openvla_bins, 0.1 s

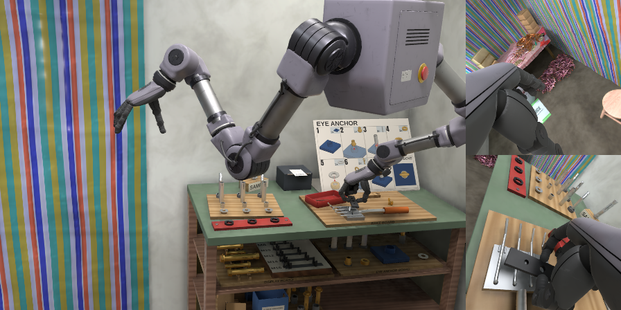R 428 170 1800, -7 96 28, -96 -14 23, 9, tips 15 29 108, 22 62 109, 5 45 63, -12 43 55, -28 40 50. L -252 -73 1384, -7 95 31, 100 4 9, 96, tips 15 12 123, 26 -105 124, 5 -106 125, -16 -106 122, -40 -102 103. Base. Camera 704, 3 -96 -28

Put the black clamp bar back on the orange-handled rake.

125 130 125 129 116 125 0 128 128 128 128 128 128 128 128 128 128 128 128 128 128 128 128 128 128 128 128 128 255 128 128 128 128 128 128 128 128 128 128 128 128 128 128 128 128 128 128
